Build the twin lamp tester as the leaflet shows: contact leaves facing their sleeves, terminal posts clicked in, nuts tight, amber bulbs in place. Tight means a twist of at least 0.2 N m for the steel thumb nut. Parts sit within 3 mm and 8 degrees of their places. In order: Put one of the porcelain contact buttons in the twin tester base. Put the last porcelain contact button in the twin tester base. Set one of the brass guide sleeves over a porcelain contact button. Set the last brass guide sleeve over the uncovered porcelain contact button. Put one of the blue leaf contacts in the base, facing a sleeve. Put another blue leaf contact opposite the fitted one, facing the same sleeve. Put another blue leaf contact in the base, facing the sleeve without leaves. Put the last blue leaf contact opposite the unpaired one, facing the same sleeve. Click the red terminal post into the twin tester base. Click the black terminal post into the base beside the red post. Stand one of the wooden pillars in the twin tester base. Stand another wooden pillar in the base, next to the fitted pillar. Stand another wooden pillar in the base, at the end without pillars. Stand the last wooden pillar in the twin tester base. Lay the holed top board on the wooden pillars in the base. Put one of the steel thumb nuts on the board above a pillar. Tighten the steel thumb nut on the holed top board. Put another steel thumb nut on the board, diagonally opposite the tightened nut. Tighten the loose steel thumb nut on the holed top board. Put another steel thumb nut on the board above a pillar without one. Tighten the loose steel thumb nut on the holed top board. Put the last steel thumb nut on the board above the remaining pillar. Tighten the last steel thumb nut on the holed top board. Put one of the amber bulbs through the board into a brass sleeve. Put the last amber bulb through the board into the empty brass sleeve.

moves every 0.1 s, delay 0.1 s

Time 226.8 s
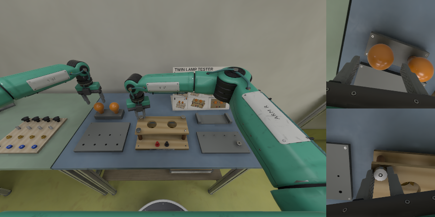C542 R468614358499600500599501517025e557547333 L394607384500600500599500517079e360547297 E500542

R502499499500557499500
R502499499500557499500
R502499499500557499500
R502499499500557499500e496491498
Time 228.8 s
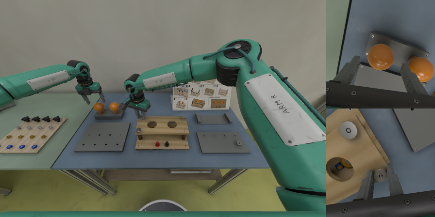C542 R468614358500600500407500536025e551527328 L394608384500600500599500517079e360547297 E500542

R502499499500504500500
R502499499500522500500
R502499499500541499500
R502499498500552499500
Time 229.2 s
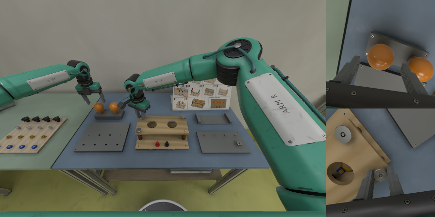C542 R468614358499600500421499562026e550525327 L394608384500600500599500517079e360547297 E500542

R502499498500551499500
R502499498500534499500
hold
hold
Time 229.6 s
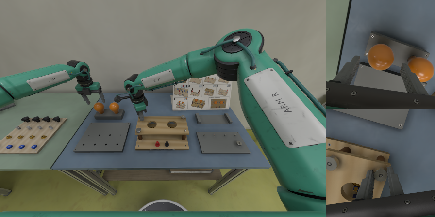C542 R468614358500600501459499591025e548522325 L394608383500600500599500517079e360547297 E500542

hold
R502499498499500500510
hold
hold
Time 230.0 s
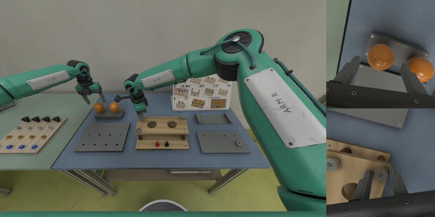C542 R468614358500600500459500591035e547522325 L394608384500600500599500517079e360547297 E500542

hold
R501493499500499500500
R501482499500496500500
R508471497501486501500
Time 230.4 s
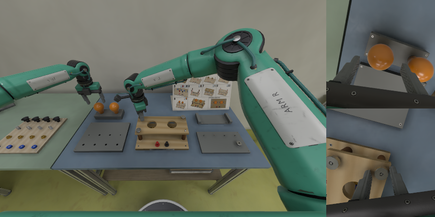C542 R468612358500600500458500591035e548522325 L394608384500600500599500517079e360547297 E500542

R521464494500471501500
R536470492500462500500
R548487489500462500500e548494498
R554501487500464500500e552500498
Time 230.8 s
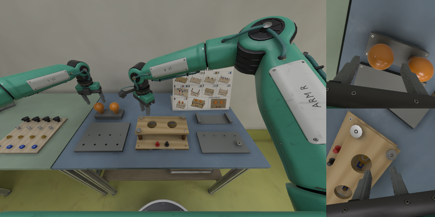C542 R478600356500600500425500566035e558516324 L394608384500600500599500517079e360547297 E500542

R557506487500466500500e555505497
R557507486500466500500e555508495
R556508486499467500500e554509492
R556508486499467500500e553510489
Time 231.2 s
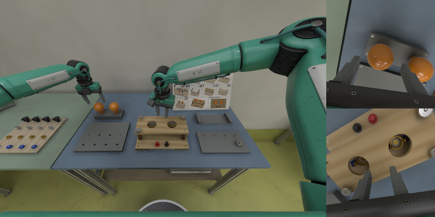C542 R504603350500600500401500517035e587517321 L394607384500600500599500517079e360547297 E500542

R556508487500467500500
R557507486500467500500
R557507486500467500500
R556508486500467500500
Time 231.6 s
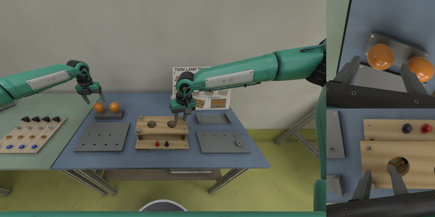C542 R527607344499600500405499470035e610522313 L394607384500600500599500517079e360547297 E500542

R556508487500467500500e549514472
R556508487500467500500e546514469
R556507487500467500500e544516466
R556507486500467499500e543518463
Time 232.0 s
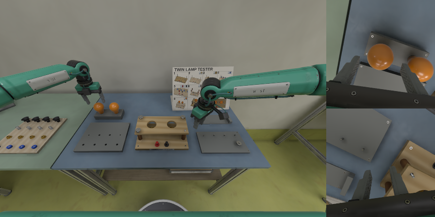C542 R550611339499600500430499429035e630528300 L394608384500600500599500517079e360547297 E500542

R556507487500467499500e541520460
R556508487500467500503e537520457
R556508486500467500500e534519454
R555507486500467500500
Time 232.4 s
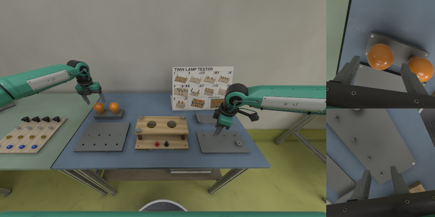C542 R570614335499600500464500407038e643534286 L394607384500600500599500517079e360547297 E500542

R555507487500467499500
R553511487500466499500e523531455
R550518488500464499500
R538523491500468500500
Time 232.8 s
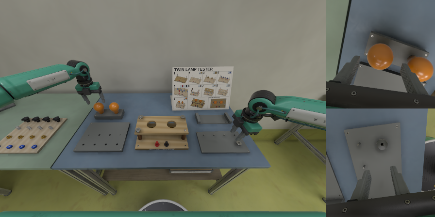C542 R595619329499600500519500402038e657549260 L394607384500600500599500517079e360547297 E500542

R520524495500476500500
R506519498500486499500
hold
hold
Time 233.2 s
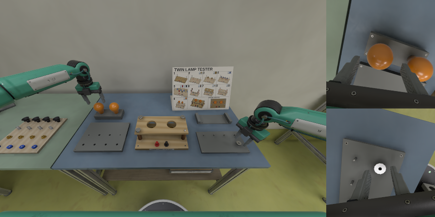C542 R600627328500600500541500409038e658552257 L394608384500600500599500517079e360547297 E500542

hold
R500499499
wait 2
R499500499
hold
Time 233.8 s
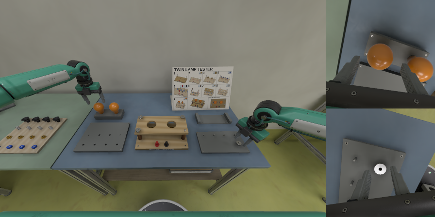C542 R600627328500600500541500409038e658552257 L394607384500600500599500517079e360547297 E500542

R499499499
hold
hold
R500501500500497500500
R500503500500493500500
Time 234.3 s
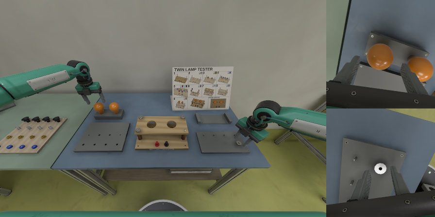C542 R600627328500600500541500409038e658552257 L394607384500600500599500517079e360547297 E500542

R500505500500490500500
R501507500500489500500
R501510499500493500500e500506503
R500512499e500506503
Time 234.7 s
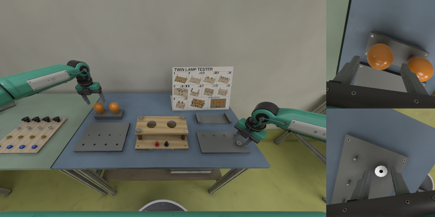C542 R600630328500600500553500415038e658552258 L394607384500600500599500517079e360547297 E500542

R500509499e500503503
Re499500503
hold
R500499499500500500470
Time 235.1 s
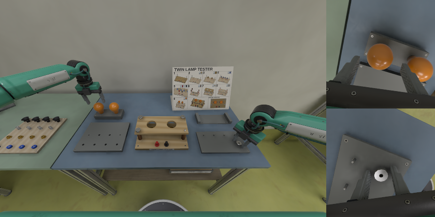C542 R600632328500600500554500416038e658553259 L394607384500600500599500517079e360546297 E500542

R500499499
hold
hold
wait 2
R498492499500494500500
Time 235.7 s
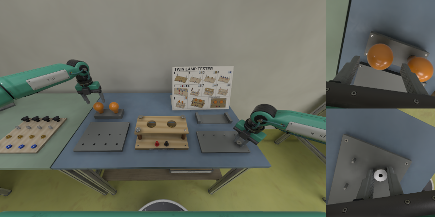C542 R600632328500600500554500416025e658553259 L394607384500600500599500517079e360546297 E500542

R493484500500488500500
R478478502501479500500
R463476503500471500500
R453477504500466500500
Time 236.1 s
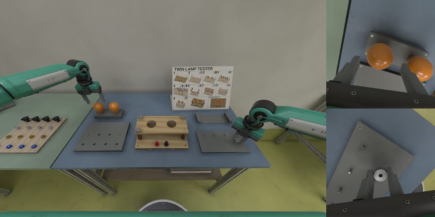C542 R594626329500600501571500430025e657552261 L394606384500600500599500517079e359546297 E500542

R450478505500465501500e482481542
R449479505500464501500e478480544
R450479505500464501500e476481543
R450481504500464500500e473485543
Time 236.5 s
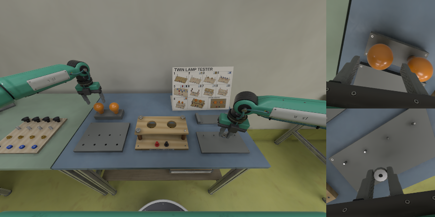C542 R574618331500600500596500474025e651545277 L394607384500600500599500517079e360546297 E500542

R450480504500464500500e470484542
R450480504500464501500e467484540
R451480505500465501500e466484537
R451480505500464501500e463486536
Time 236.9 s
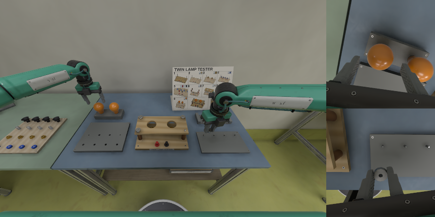C542 R551609334500600500595500531025e635536298 L394607384500600500599500517079e360547297 E500542

R451480504500464500500e462487534
R452482504501465500500e460490532
R455486504501468500500e463493528
R471496503500477501500
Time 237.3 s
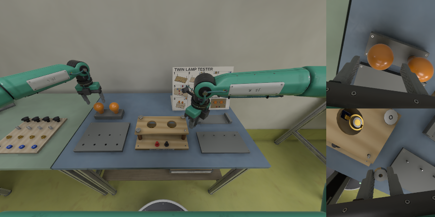C542 R533602335500600500572499569025e623532308 L394607384500600500599500517079e360547297 E500542

R488505501500486501500
R499507499500493501500
hold
hold
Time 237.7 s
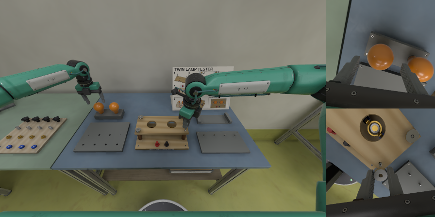C542 R527604336500600500557500582025e616533313 L394607384500600500599500517079e360547297 E500542

hold
hold
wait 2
R502499499
hold
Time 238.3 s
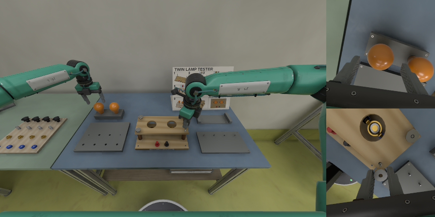C542 R527604336500600500558500582025e617533313 L394607384500600500599500517079e360547297 E500542

hold
hold
R500506498500498500500
R500514498501496500500
R500516498501496500500
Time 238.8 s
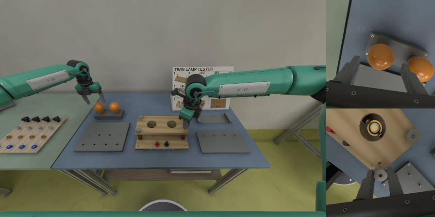C542 R527605336500600500556500583025e617533313 L394607384500600500599500517079e360547297 E500542

R500513499500497500500
R500510499500498500500
R500508499
R501507499
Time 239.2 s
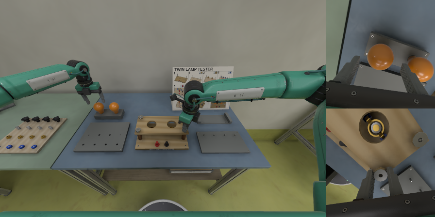C542 R527611336500600501553499585025e616537315 L394607384500600500599500517079e360547297 E500542

R501507499
R501505499
hold
hold
R501501499500523500500e497497501
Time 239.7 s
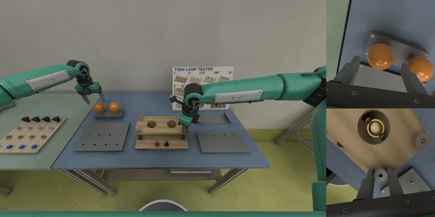C542 R527613336500600501553499585025e616538315 L394607384500600500599500517079e360547297 E500542

R501501498500546500500
R501501498500557500500e498493500
R501501498500558500500
R501501498500559500500
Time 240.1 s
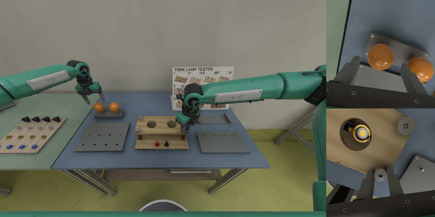C542 R527613336500600501592499539025e615535315 L394608384500600500599500517079e360547297 E500542

R501501498500558501500e498496500
R500501498500559501500
R500501498500559500500
R500501498500558500500e498494500
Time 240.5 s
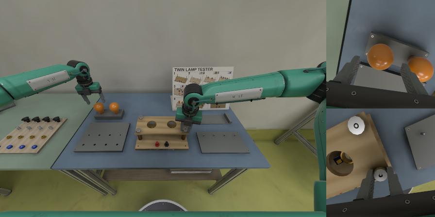C542 R527614336500600501591500458025e614534315 L394608384500600500599500517079e360547297 E500542

R500501498500558501500
R500501498500558500500
R500501498500558500500e497493500
R500501498500558501500
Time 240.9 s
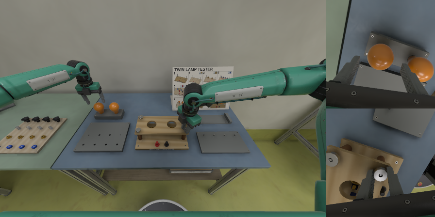C542 R527613336500600500540500408025e614531314 L394607384500600500599500517079e360547297 E500542

R500501498500559501500
R500501499500559500500e496493500
R500500499500558500500
R500500499501559500500
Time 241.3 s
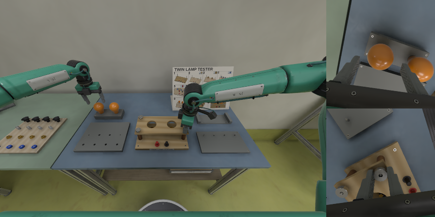C542 R527613336500600500459500409025e613528314 L394607384500600500599500517079e360547297 E500542

R500500499501559500500e494491500
R500500499500558500500
R500500499500557500500e493490500
R500500499500557500500
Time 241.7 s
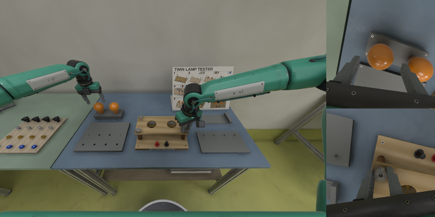C542 R527613336500600500405500469025e611524313 L394607384500600500599500517079e360547297 E500542

R500500499500558500500
R500500499500558500500e493491500
R500500499500558500500
R500500499500558500500e491487499
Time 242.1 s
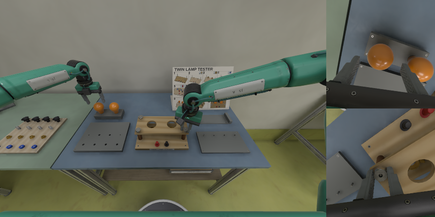C542 R527614336500600500419500558025e608519313 L394607384500600500599500517079e360547297 E500542

R501500499500554500511
R501500498500537500500
R501500498500513500500
R501500499500482500500
